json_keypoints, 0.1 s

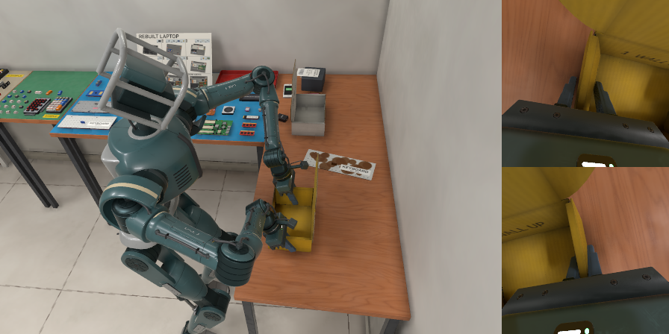R 451 -73 21, 51 0 -86, -1 -100 -1, 9. L 448 141 27, 35 -3 -94, -2 -100 2, 34. Base. Camera 506 -780 1099, -16 70 -70, 99 15 -8
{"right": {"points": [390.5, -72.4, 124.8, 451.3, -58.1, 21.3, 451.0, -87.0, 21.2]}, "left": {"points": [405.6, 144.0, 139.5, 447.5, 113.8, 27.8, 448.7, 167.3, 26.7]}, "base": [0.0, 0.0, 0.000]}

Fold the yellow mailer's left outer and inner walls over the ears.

{"right": {"points": [389.4, -71.0, 114.4, 452.7, -60.6, 12.5, 452.3, -80.6, 12.2]}, "left": {"points": [405.2, 147.1, 136.1, 448.3, 118.2, 24.7, 449.1, 171.2, 23.9]}}
